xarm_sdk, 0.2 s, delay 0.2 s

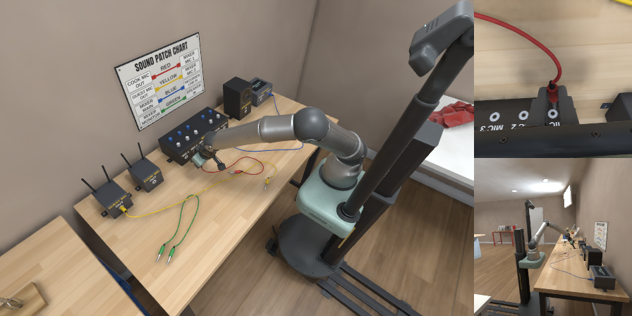R 546 360 60, 46 2 -89, -5 100 0, 13. Base. Camera -26 799 878, 42 -52 -74, -77 -63 1
arm.set_servo_cartesian([545.7, 359.7, 59.6, 179.9, 27.5, -177.4])
arm.set_gripper_position(97)
base.move(0.0, 0.0, 0.0)

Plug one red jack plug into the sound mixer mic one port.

arm.set_servo_cartesian([556.0, 359.2, 50.4, 179.5, 27.9, -179.8])
arm.set_gripper_position(0)
